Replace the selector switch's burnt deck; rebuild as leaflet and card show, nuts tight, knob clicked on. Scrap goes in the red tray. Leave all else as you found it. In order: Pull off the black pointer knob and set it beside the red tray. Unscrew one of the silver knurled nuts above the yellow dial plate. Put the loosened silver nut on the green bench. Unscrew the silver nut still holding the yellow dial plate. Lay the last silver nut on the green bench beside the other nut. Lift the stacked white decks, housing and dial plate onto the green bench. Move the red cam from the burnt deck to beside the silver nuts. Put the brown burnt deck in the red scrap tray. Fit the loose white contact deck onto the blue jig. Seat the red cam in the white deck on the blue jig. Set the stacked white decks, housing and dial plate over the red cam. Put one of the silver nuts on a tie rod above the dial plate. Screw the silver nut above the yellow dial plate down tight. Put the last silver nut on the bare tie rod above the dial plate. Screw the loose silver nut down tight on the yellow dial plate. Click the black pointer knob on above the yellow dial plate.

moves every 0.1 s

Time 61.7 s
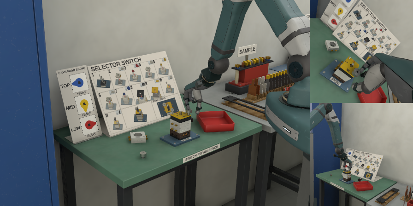C521 R534656646500600500442500582024t515519624i515574625m506543574e574522597

R488501497500497500500
R495501498
R499500499
hold
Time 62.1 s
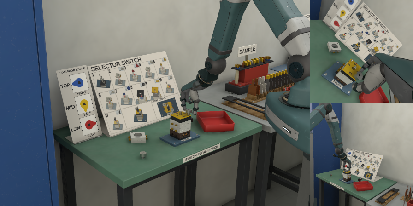C521 R532657646500600500441500580024t515519624i515574625m506543574e572523597

Rt500504500i500496500
R498500501i500497500m500500499
R498500503i500497500m500501500
Rt500503500i500497500
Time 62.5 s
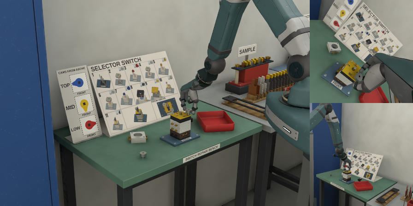C521 R531657646500600500441500580019t515523624i515571625m506544574e572523597

R499500501t500499500i500501500m500500501
Rt500504499i500497499m500500499
Rt501500500i500499500m500499500
Rt500504500i500497500m500500501
Ri500498501m500500501
Rt500504500i500497500
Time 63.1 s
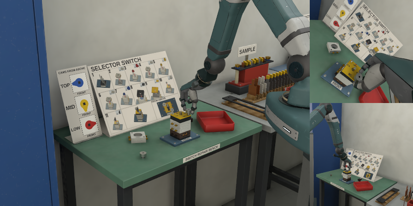C521 R531657647500600500441500580014t515527624i516568625m506543575e572523597

Rt500501500i500496500
Rt500499500i500495500
hold
Rt500501500i499500500
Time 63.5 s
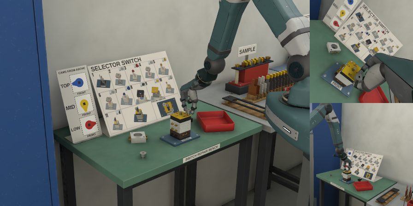C521 R531657647500600500441500580012t515527624i515564626m506543574e572523597

Rt500505499i500496499m500500499
Rt500506499m500500497
Rt500504499
Rt501505499i501496499m500500497
Rm500500497
Rm500500497
Rt500505499i500495499m500500497
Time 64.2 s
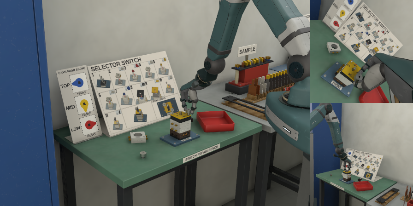C521 R531657647500600500441500580011t515528624i516564625m506544569e572523597

hold
Rm500500498
Rt501506499
hold
Ri501495498m500501499
hold
Rm500500499
Rt501506499i501494499m500500499
hold
Rt501509498i501491498m500500501
Rt500499499i500501499m500500502
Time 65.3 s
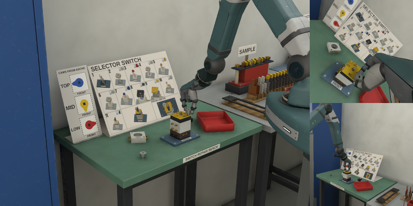C521 R531657647500600500441500580011t515528624i516563625m507544566e572523597

Rt500495500i500505500m500500503
Rm500500503
Rt501497500i499503500m500500503
hold
